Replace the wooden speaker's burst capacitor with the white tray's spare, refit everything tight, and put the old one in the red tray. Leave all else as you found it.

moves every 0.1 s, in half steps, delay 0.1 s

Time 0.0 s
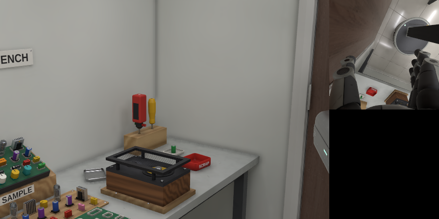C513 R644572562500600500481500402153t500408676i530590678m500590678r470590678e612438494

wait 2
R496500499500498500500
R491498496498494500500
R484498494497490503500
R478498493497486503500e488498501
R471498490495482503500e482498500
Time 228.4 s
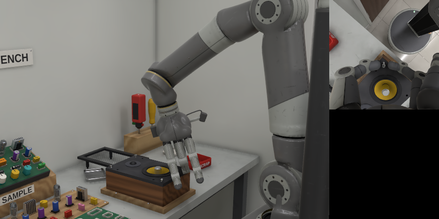C513 R515613548528596504504503400018t500479658i530625657m500520660r470624657e560498489

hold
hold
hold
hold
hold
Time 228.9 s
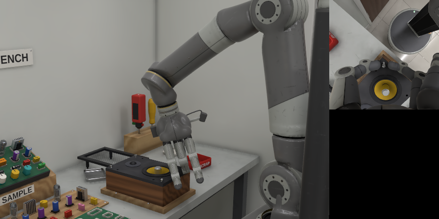C513 R515613548528596504504503400018t500479658i530625657m500520660r470624657e560498489

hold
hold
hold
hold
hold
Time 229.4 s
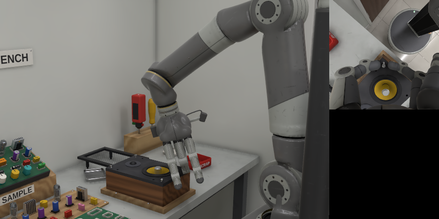C513 R515613548528596504504503400018t500479658i530625657m500520660r470624657e560498489

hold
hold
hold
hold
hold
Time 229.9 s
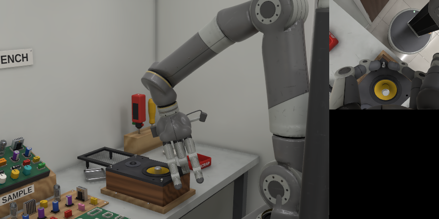C513 R515613548528596504504503400018t500479658i530625657m500520660r470624657e560498489

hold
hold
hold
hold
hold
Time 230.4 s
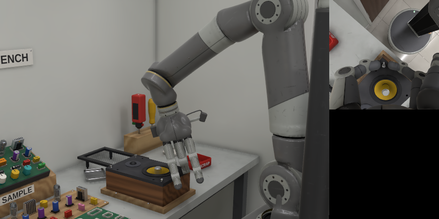C513 R515613548528596504504503400018t500479658i530625657m500520660r470624657e560498489

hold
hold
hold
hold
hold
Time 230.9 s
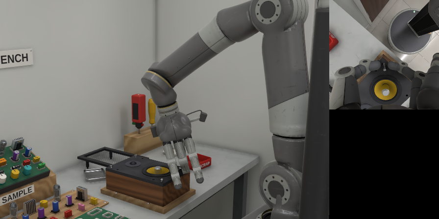C513 R515613548528596504504503400018t500479658i530625657m500520660r470624657e560498489

Rt500505500m500495500
hold
Rt500505500
Rt500504500m500495500
Rt500503500m500495500
Rt500503500m500495500
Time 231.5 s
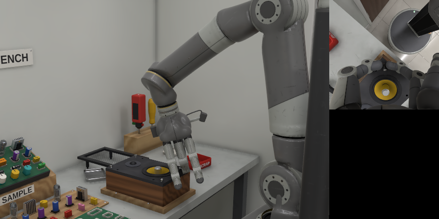C513 R515613548528596504504503400005t500484658i530625657m500513660r470624657e560498489

Rt500504500m500495500
Rt500504500m500495500
Rt500504500
Rt500500499m500499500
Rt500502499i500497502m500496498r500498502
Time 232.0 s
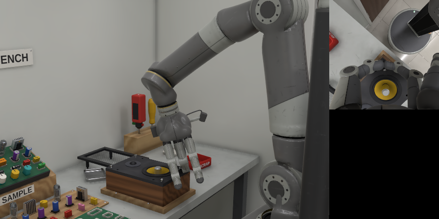C513 R515613548528596504504503400000t500488658i530625657m500508661r470624657e560498489

Rt500503498i500493506m500494497r500493506
Ri500493506
Ri500492506r500492506
R500498498i500492506m500496498r500492506
R498496499i500492506r500492506
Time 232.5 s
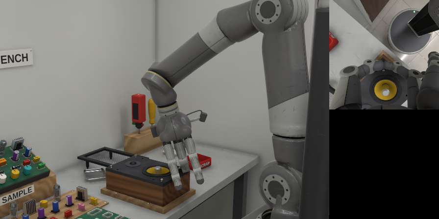C513 R515613548528596504504503400000t500488658i530615665m500507660r470615664e561498489

R498496500i500492505r500492505
R498496500i500492505r500493505
R500496500r500494503
R500494500i500494503m500495497r500494503
Ri500494503r500496502
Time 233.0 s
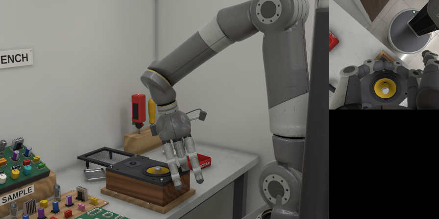C513 R514611548528596504504503400000t500488658i530605671m500507660r470604671e561498488

Rt500503498i500495503r500495503
R500500500i500496502r500495503
Ri500496502r500495503
Ri500496502r500496502
R500496500t500504498i500497502m500494496r500497501
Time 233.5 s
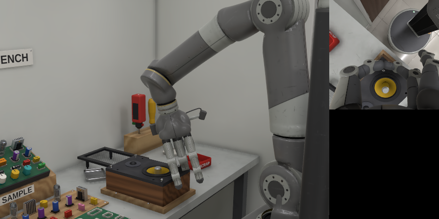C513 R514611548528596504504503400000t500488658i530598675m500507660r470598675e561498488

R500490500i500497501
R500488500i500498501r500498501
R500492500
R500496500m500493496
Ri500499500r500499500
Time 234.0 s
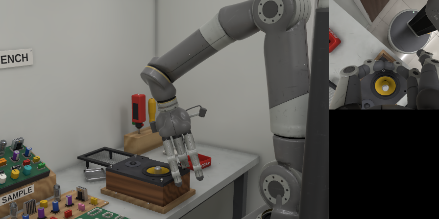C513 R514609548528596504504503400000t500488658i530595676m500507660r470595676e561498488

R500498500
hold
hold
Rm500492495
hold
Rt500505497
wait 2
R500478502
R499456506m500491494
R496446519
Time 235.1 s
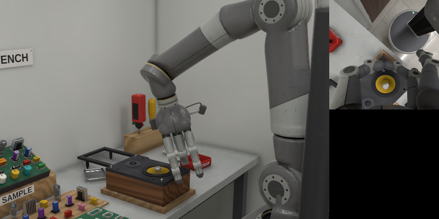C513 R514604549528596504504503400000t500489658i530594676m500507660r470595676e563498486

R496448534498502499500
R493458549498504499500
R492474560498504499500
R490490568498504499500
R488500571498504499500
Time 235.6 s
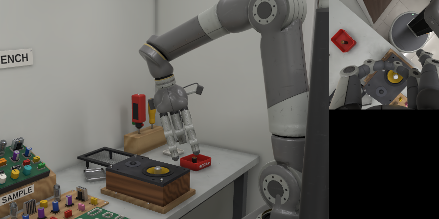C513 R512595563529596501501501400000t500489658i530594676m500507660r470595676e558499494

R490502570498504499500
R490502570
R490504570500504500500
R490504568498504499500
R490504570498504499500
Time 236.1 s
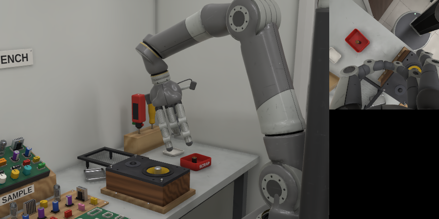C513 R509595582530595497498498400000t500489658i530594676m500507660r470595676e548505509

R490504570
R492506568500504500500
R489510566498504500500e479534558
R489522564498504499500e487538565
R494534559e492540562
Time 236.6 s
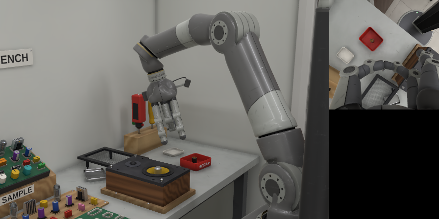C513 R507597599530595494494496400000t500489658i530594676m500507660r470595676e542512521

R495548547500502500500
R494558534
R497564521
R498566511
R499568502
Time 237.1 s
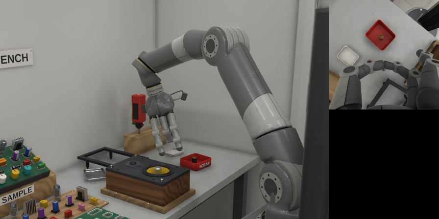C513 R505614609531595493492495400000t500489658i530594676m500507660r470595676e538523536

R498566500
R500546500
R502524500
R500510498
hold
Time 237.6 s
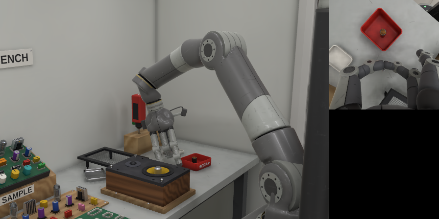C513 R505625609531595493493495400000t500489658i530594676m500507660r470595676e538525538

R500502500
hold
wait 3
Ri500507497m500490494r500507497
hold
Ri500507497r500507497
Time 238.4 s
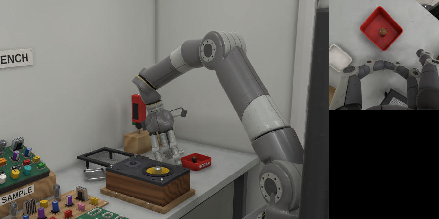C513 R505625609531595493493495400000t500488658i530599674m500507660r470599674e538525538

Ri500507496r500507496
Ri500507496r500507496
Ri500506496r500506496
Ri500506496r500506496
Ri500506496r500506496
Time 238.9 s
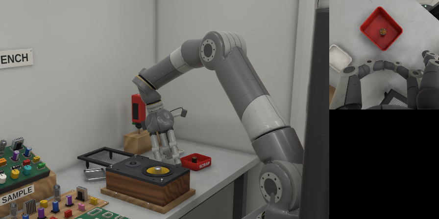C513 R505625609531595493493495400000t500488658i530608669m500507660r470608669e538525538

hold
hold
R500512498
R500524498
R500530500498502500500
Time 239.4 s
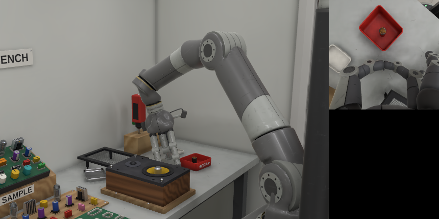C513 R505628609531595493493495400000t500488658i530612666m500507660r470612666e537526539

R500526500
R500520500500500500500
R500514500
R500510500i500506496r500506496
Rr500506495
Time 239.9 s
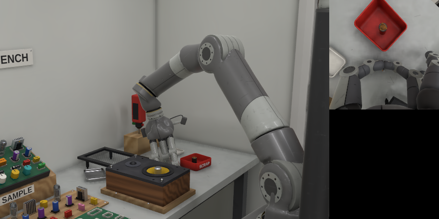C513 R505632609530595491492494401000t500488658i530613666m500507660r470616664e537528541

Ri500506496r500506495
Ri500506495r500506495
Rt500504498i500504497m500493496r500503497
Rt500500499i500499500m500498498r500499501
Rt500498500i500496503m500502500r500496503
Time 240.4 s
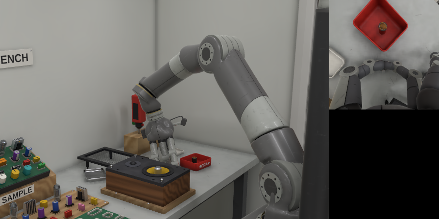C513 R505633609530595492492495400000t500489658i530621660m500506660r470623658e537528540

Rt500496500i500496503m500504500
Rt500494500m500506500
Rt500493500m500507500
Rt500488500i500504497m500514500r500500501
Ri500506496r500503498
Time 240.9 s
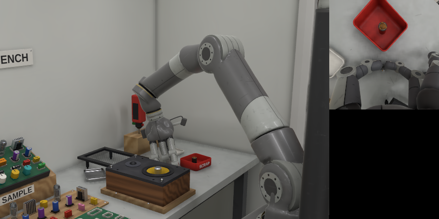C513 R505633609530595492492494400011t500481657i530617663m500515660r470621660e537528540

Rt500492501i500506495m500508500
Rt500495501i500504497r500502498
Ri500502498r500503497
Rr500502498
Rm500499500r500503497
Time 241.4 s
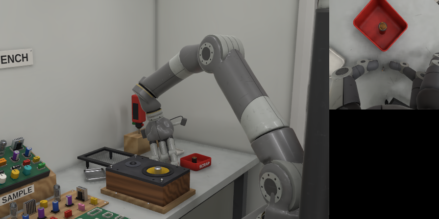C513 R505633609530595493492495400026t500474657i530623659m500523660r470622659e537528540

R500496500t500499501i500503497
R500492500t500500501i500503497
R500480500t500502501r500505495
R500470500t500503500r500505496
R500462500
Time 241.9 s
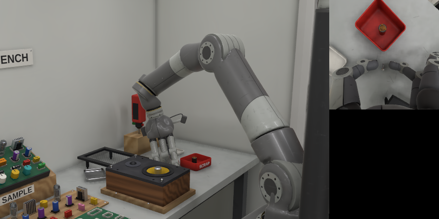C513 R505630609530595493492495400025t500474658i530620661m500522660r470622659e537527540

R500462500i500503497r500503497
R500470500r500500499
R500480500r500499501
R500488500i500503497
R500494500i500503497
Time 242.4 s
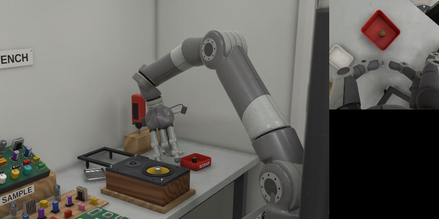C513 R505622609530595493492495400023t500476658i530618662m500522660r470625656e538524537

Ri500506494
hold
hold
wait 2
R500482500500502500500t500502499i500506495m500498499
R500466500500508502500t500507497i500503497m500490496r500496503
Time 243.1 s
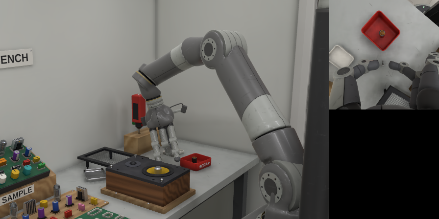C513 R505620609530595492492495400022t500476658i530620662m500521660r470624657e538524537

R500474500501524506500t500503499i500505496m500496499r500499500
R500492502500542510500t500508497i500499500m500489495r500495504
R501504504501556514500t500498502i500503497m500504503r500503498
R501506504504562516500i500502498m500505503r500503498
R500504500506564515500t500496502
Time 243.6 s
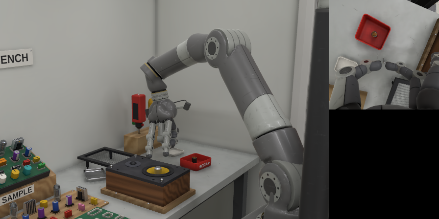C513 R505618609516598485453494412014t500480657i530623658m500517659r470624658e542523538

R500504500508564515500
R500504500510564514500
R500504500512564514500
R500506498513564513500
R500506498515564511500
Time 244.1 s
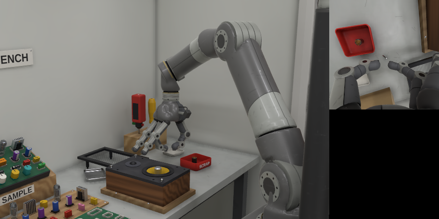C513 R504619609495599491411492455019t500478658i530624657m500520660r470624658e547517532

R498504499514564509500
R497504497516564506500
R497504497517564502500
R497504497516564500500
R495506497516564500500
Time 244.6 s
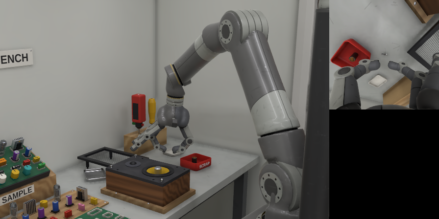C513 R503621609491599511401490514019t500478658i530624657m500520660r470624658e547510521

R493506498518564498500
R493506498517564494500
R493506498515564492500
R494506499514564490500
R492506500514564488500
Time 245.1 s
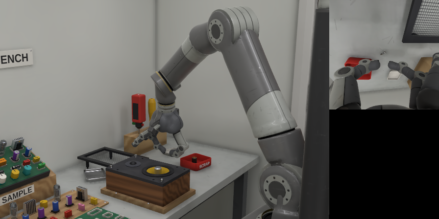C513 R502622609508596526427488567019t500478658i530624657m500520660r470624658e537510513

R490506500513564487500
R492506502511564485500
R492508502509564486500
R493508504506562484500
R495508503505560485500
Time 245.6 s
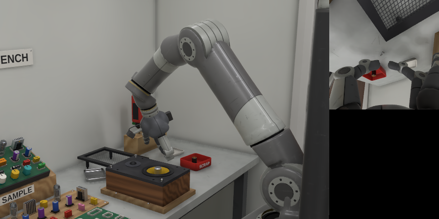C513 R501624610536591521477487596019t500478658i530624657m500520660r470624658e518521515

R495506503503554485500
R497504503502534489500
R498504500501516496500
R502500500500506498500
R500500500500502498500
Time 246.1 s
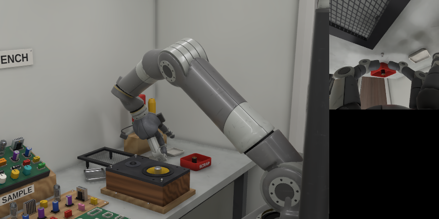C513 R500625610547588511504486599019t500478658i530624657m500520660r470624658e510531519

hold
R500500500500500500500
hold
hold
hold
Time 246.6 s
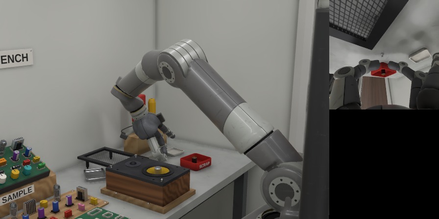C513 R500625610548587510505486599019t500478658i530624657m500520660r470624658e510532520

R500512500
R500524502
R500528502
R500526500
R500522500
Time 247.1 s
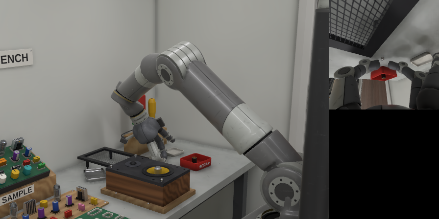C513 R500630610548587510505486599019t500478658i530624657m500520660r470624658e508534521

R500518500
R500510500
hold
hold
Rt500504501m500496500
Rt500505501m500495500
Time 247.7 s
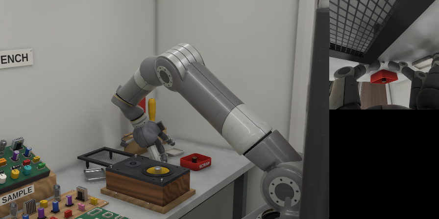C513 R500632610548587510505486599018t500479657i530624657m500520660r470624658e508534522

Rm500495500
Rt500504501m500495500
Rm500495500
Rt500502501m500495500
Rt500503501m500495500
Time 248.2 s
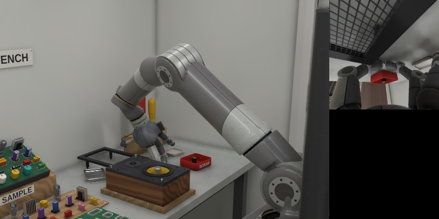C513 R500632610548587510505486599005t500485657i530624657m500512660r470624658e508534522

Rt500503501m500495500
Rt500499500m500499499
Rt500500499i500498502m500496497r500499500
Rt500501498i500493506m500495496r500495504
Rr500493506
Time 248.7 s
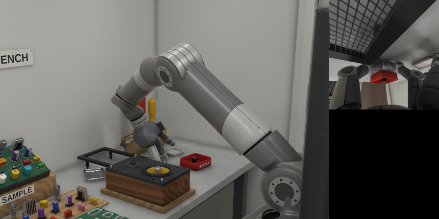C513 R500632610548587510505486599002t500485657i530624658m500510660r470622660e508534522

R500502500t500502499i500492506r500494505
R500500500i500492506r500496503
R500496500i500492506r500497502
R500488500t500502500i500492505m500496498
R500482500i500493505m500497499
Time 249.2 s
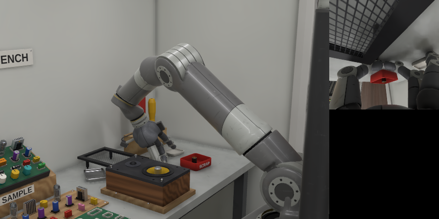C513 R500631610548587510505486599002t500485657i530611668m500510660r470612668e508534521

R500482500i500496502
R500480500t500502499i500499500
R500470500i500502499
R500462500
R500470500
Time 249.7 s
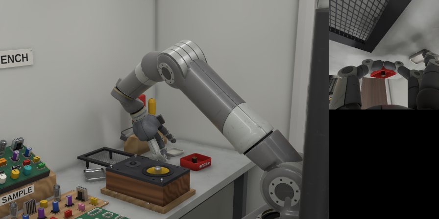C513 R500624610548587510505486599002t500485658i530609669m500510660r470612667e510531520

R500482500i500501499r500501499
R500492500
hold
Rr500499500
R502500500
Rr500498501
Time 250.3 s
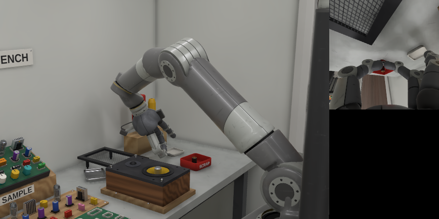C513 R500622610548587510505486599002t500485658i530610668m500510660r470612667e510531520

hold
hold
R500480500500500502500
R501460494499500504500e511482485
R508458475498494517500e532450463
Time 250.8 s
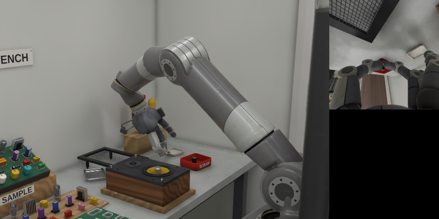C513 R500617610546588510505486599002t500485658i530610668m500510660r470610668e512529518

R514472454497488532500e565420445
R519476442498486542500e586414436
R520482438494484545500e597420440
R519484434492482545500t500503499i500499501r500499501e611428449
R521484431491480547500t500503498i500498501m500496498r500497502e619440457
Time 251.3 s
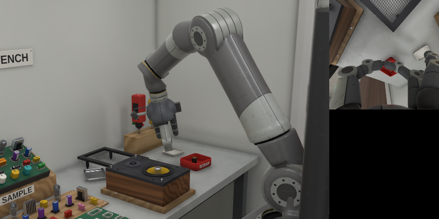C513 R504612594510599511495490599002t500485658i530610668m500510660r470610668e535507503

R523482431487478548500i500496503r500495503
R523482433483478549500t500503498i500494503m500495498r500494503
R523484433483478549500i500494504r500494503
R521486433481478548500i500495503r500495503
R521486433478476546500i500496502
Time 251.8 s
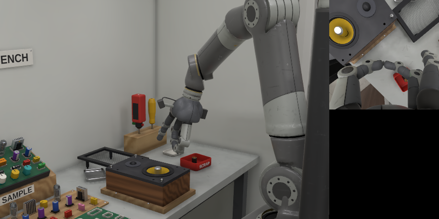C513 R509607575464593495477496597002t500485658i530603672m500510661r470603672e560499494

R520486436476474547500
R520486436476474545500
R518488436473474543500
R516490439473474541500
R515492443472476539500
